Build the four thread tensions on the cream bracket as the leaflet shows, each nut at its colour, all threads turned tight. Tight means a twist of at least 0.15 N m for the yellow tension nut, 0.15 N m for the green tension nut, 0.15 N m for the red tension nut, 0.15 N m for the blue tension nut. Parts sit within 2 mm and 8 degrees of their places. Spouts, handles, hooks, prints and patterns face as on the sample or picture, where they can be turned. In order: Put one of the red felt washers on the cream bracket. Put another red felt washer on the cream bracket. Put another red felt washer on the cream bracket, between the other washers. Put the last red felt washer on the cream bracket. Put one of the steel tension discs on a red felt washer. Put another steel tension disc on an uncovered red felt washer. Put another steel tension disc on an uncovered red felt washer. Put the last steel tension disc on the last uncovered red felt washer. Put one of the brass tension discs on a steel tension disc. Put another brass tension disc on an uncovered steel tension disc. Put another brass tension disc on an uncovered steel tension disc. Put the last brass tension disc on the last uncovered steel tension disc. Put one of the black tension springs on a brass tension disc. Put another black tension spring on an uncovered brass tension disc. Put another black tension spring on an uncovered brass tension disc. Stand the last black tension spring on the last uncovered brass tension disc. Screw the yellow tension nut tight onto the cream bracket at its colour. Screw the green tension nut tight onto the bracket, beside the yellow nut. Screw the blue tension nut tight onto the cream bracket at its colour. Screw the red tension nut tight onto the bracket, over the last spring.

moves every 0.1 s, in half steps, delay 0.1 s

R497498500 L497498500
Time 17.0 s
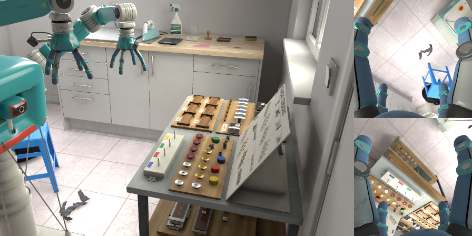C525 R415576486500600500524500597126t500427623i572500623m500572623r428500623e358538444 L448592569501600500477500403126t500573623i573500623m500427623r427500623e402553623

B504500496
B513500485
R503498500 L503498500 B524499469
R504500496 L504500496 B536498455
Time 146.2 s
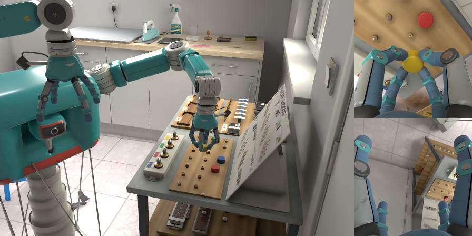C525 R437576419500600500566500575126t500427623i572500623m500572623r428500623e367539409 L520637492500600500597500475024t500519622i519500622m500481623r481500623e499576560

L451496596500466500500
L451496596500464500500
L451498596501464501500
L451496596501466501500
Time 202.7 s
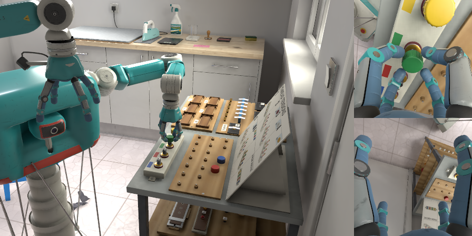C525 R437576419500600500566500575126t500427623i572500623m500572623r428500623e367538409 L494646520500600501545500590036t500524623i525500623m500475623r475500623e493597592

hold
hold
hold
Lt500496500i495500500m500505500r506500500
hold
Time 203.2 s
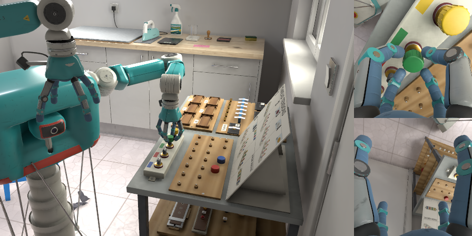C525 R437576419500600500566500575126t500427623i572500623m500572623r428500623e367538409 L493646520500600500536500593034t500524623i524500623m500476623r476500624e493596592

Lt500496500i495500500m500505500r506500500
L500498500500508500500t500496501i496500500m500505500r504500500
L500498500499546501500t500498499i496500498m500504498r505500498
L499498501499586501500t500495497i490500496m500509496r510500495
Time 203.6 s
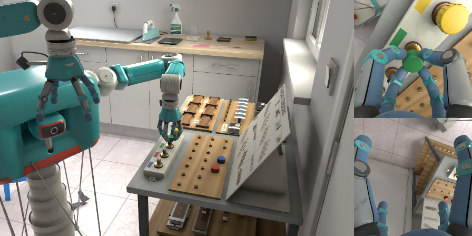C525 R437576419500600500566500575126t500427623i572500623m500572623r428500623e367538409 L494646520500600500549500587026t500520624i520500624m500480624r481500624e493597592

L499498501497604500500t500494496i489500495m500509495r510500495
L499496501499608499500i490500496
L499496501499608499500t500495498
L500496500497610500500i491500496
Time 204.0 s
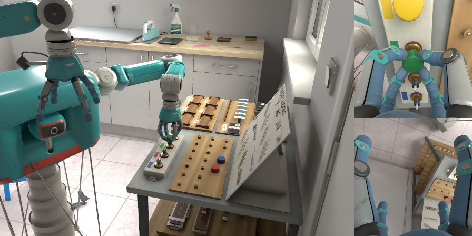C525 R437576419500600500566500575126t500427623i572500623m500572623r428500623e367538409 L493647520500600500597500526024t500519622i519500623m500481622r481500623e493598592

L500496500497610500500m500508497
L500496500499608499500
L500496500499608499500
L500496500497610500500
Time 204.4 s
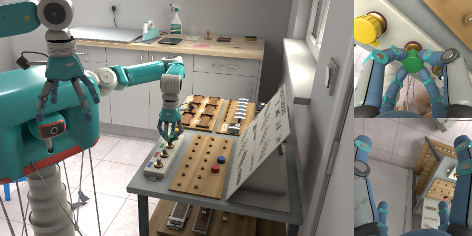C525 R437576419500600500566500575126t500427623i572500623m500572623r428500623e367538409 L493647520500600500585500447025t500519622i519500623m500481623r481500623e493599592

L500496500497610500500
L500496500497608500500e499496499
L500496500499610499500
L500496500499610499500
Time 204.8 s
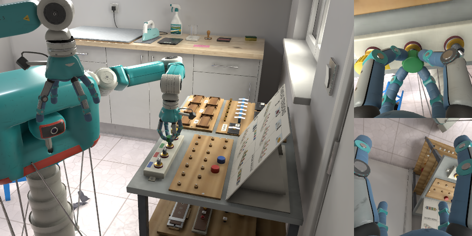C525 R437576419500600500566500575126t500427623i572500623m500572623r428500623e367538409 L493647520500600500519500402025t500519622i519500623m500481623r481500623e493599592

L500496500499608501500
L500496500499608501500
L500496500497610500500
L500496500497610500500
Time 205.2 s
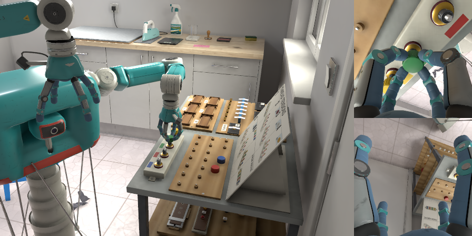C525 R437576419500600500566500575126t500427623i572500623m500572623r428500623e367538409 L494647520500600500441500419025t500519622i519500623m500481623r481500623e493601592

L500496500497608500500
L500496500499610499500
L500496500499610499500
L500496500499608501500
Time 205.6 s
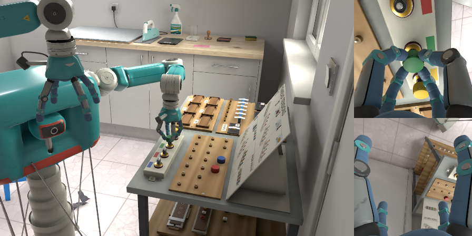C525 R437576419500600500566500575126t500427623i572500623m500572623r428500623e367538409 L494647520500600500401500488024t500520622i519500623m500482623r481500623e493602592

L500496500499608501500
L499496501499610499500
L499496501499610499500
L499496501499610501500
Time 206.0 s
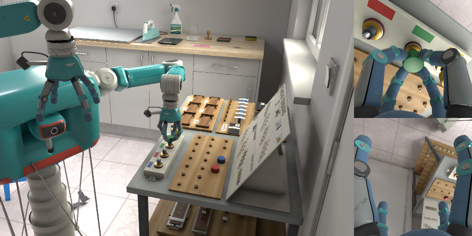C525 R437576419500600500566500575126t500427623i572500623m500572623r428500623e367538409 L494647520500600500424500565024t500520622i519500623m500482623r481500623e493604591

L499494501499610501500
L499494501499602499500
L499496501499562499500
L499496501500522500500
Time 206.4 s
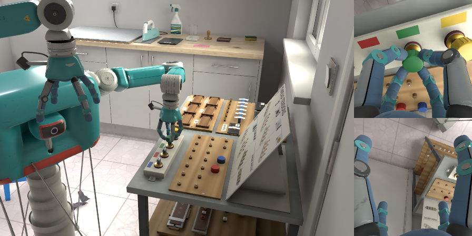C525 R437576419500600500566500575126t500427623i572500623m500572623r428500623e367538409 L494647520500600500481500598025t500520622i519500623m500481623r481500623e493605591

hold
hold
Lt500496498i493500497m500506497r507500497
L499494501500494500500t500499499i498500499m500502499r502500499
L499496501500456500500t500501500i501500500m500499500r499500500
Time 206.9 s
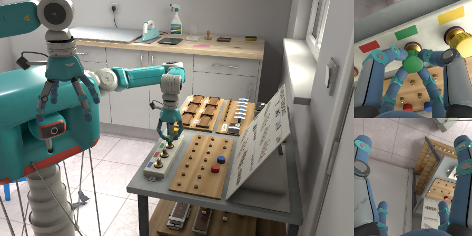C525 R437576419500600500566500575126t500427623i572500623m500572623r428500623e367538409 L494647520500600500482500598025t500520622i519500623m500481623r481500623e493605591

L499496501501414499500t500502500i502500500m500498500r498500500
L499496501503394500500t500503500i503500500m500497500r497500500
L500496500501392501500t500503500r497500500
L500498500500390500500t500502500i503500500m500497500r497500500
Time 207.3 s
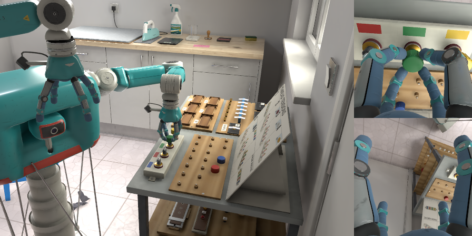C525 R437576419500600500566500575126t500427623i572500623m500572623r428500623e367538409 L494646520500600501428499569030t500522622i522500623m500479623r479500623e493604591

L499498501501390499500m500497500r497500500e499488501
L497498500503392500500t500501500
L497498500501392501500t500501501i501500500
L499498501500390500500r499500500
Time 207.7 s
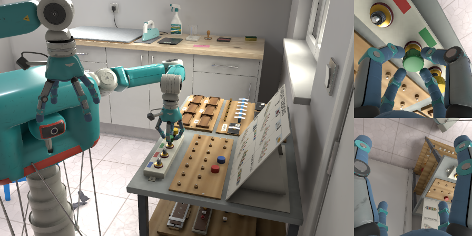C525 R437576419500600500566500575126t500427623i572500623m500572623r428500623e367539409 L494647520500600501400500494035t500524622i524500623m500476623r476500623e493602591

L499498501501390499500
L499498501503392500500
L499498501503392500500
L499496501501390499500
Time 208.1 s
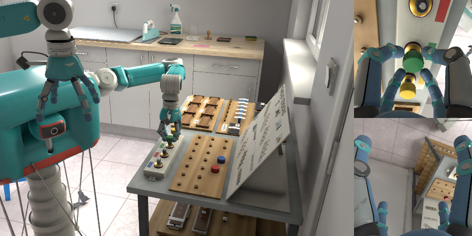C525 R437576419500600500566500575126t500427623i572500623m500572623r428500623e367539409 L494647520500600501436500423036t500525623i525500623m500475623r475500623e493601591

L499496501501390499500
L500498500500392500500
L500498500500392500500
L499498501503392500500
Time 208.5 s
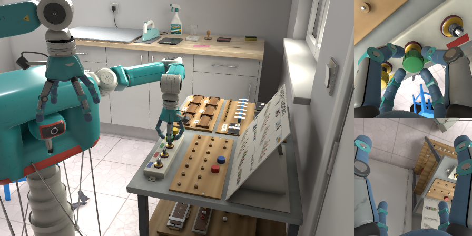C525 R437576419500600500566500575126t500427623i572500623m500572623r428500623e367539409 L494647520500600500513500401036t500525623i525500623m500475623r475500623e493600592

L497498500503390500500
L499498499501390499500
L499498501501392499500
L499496501500392500500
